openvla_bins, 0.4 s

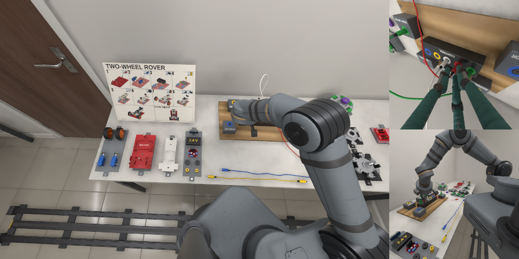R 292 -79 817, 43 -7 90, -48 83 29, 21. Base. Camera 780, 0 -46 -89

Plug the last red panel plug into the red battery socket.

131 138 87 120 136 136 41 128 128 128
